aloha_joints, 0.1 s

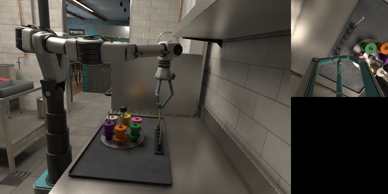R joints 85 27 -78 58 -100 95 29, 672 -144 177, 0 0 -100, -100 -2 0, 3, tips 0 -6 199, 8 4 200, -8 4 200. Torso joints 452. Base. Camera 639 -1027 462, -6 96 -26, 100 8 6
[1.476, 0.472, -1.360, 1.017, -1.740, 1.661, 0.510, 0.02, 0.000, -0.006, 0.199, 0.008, 0.004, 0.200, -0.008, 0.004, 0.200, 0.452, 0.000, 0.000, 0.000]

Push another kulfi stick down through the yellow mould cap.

[1.499, 0.517, -1.347, 1.157, -1.714, 1.713, 0.602, 0.00, 0.000, -0.005, 0.199, 0.003, 0.004, 0.199, -0.004, 0.003, 0.198, 0.452, 0.000, 0.000, 0.000]
